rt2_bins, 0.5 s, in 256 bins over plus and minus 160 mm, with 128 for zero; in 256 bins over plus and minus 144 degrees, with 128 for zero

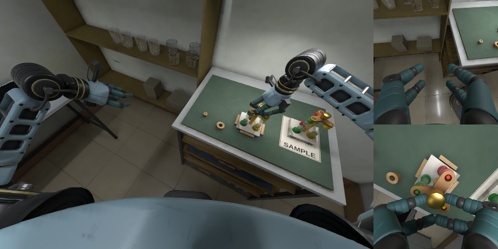R 466 -293 133, 1 2 -100, 17 -98 -2, 21, tips 19 -18 109, 19 19 109, -19 5 103, -19 -8 103. L 461 277 203, 58 -34 -75, -50 -86 0, 43, tips 19 29 131, 19 -30 131, -19 -29 131, -19 29 131. Base. Camera 123 4 553, 54 3 -84, 6 -100 0

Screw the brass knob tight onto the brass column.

0 137 141 128 128 129 72 241 128 126 129 128 131 130 128 130 129 128 126 130 128 128 128 128 128 128 158 128 128 128 128 128 128 128 128 128 128 128 128 128 128 128
